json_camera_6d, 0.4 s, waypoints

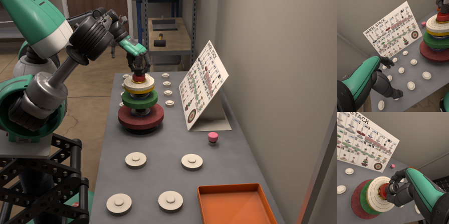R -119 -171 1253, 0 85 53, 96 16 -25, 32, tips 15 23 124, 24 69 125, 6 70 125, -10 42 56, -22 42 51. L -220 -274 1516, -1 92 38, -100 -2 3, 80, tips 15 1 124, 24 -94 125, 6 -95 125, -10 -40 66, -22 -39 59. Base. Camera 1574, 0 -85 -53
{"right": {"position": [-0.119, -0.171, 1.253], "rotation": [0.292, -0.511, 0.809, 0.956, 0.156, -0.247], "gripper": 0.032, "thumb": [0.015, 0.023, 0.124], "index": [0.024, 0.069, 0.125], "middle": [0.006, 0.070, 0.125], "ring": [-0.010, 0.042, 0.056], "little": [-0.022, 0.042, 0.051]}, "left": {"position": [-0.220, -0.274, 1.516], "rotation": [-0.038, 0.380, -0.924, -0.999, -0.023, 0.031], "gripper": 0.080, "thumb": [0.015, 0.001, 0.124], "index": [0.024, -0.094, 0.125], "middle": [0.006, -0.095, 0.125], "ring": [-0.010, -0.040, 0.066], "little": [-0.022, -0.039, 0.059]}, "base": [0.000, 0.000, 0.000]}

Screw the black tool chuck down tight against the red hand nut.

{"right": {"position": [-0.120, -0.171, 1.253], "rotation": [-0.548, -0.446, 0.707, 0.836, -0.283, 0.469], "gripper": 0.042, "thumb": [0.015, 0.017, 0.124], "index": [0.024, 0.075, 0.125], "middle": [0.006, 0.076, 0.125], "ring": [-0.010, 0.042, 0.059], "little": [-0.021, 0.040, 0.053]}, "left": {"position": [-0.220, -0.274, 1.515], "rotation": [-0.038, 0.380, -0.924, -0.999, -0.023, 0.031], "gripper": 0.080, "thumb": [0.015, 0.001, 0.124], "index": [0.024, -0.094, 0.125], "middle": [0.006, -0.095, 0.125], "ring": [-0.010, -0.040, 0.065], "little": [-0.021, -0.040, 0.060]}, "base": [0.000, 0.000, 0.000]}
